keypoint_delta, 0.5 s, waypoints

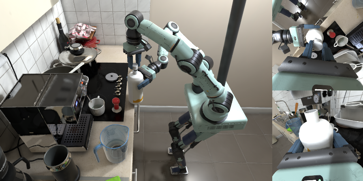R -11 629 770, -75 18 -63, -64 0 77, 86. L -9 508 762, 0 100 0, -85 0 -52, 33. Camera 788, 0 67 75, 100 0 0

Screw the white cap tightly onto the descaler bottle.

R500499500494500506504500494 L506503515508500501491500498
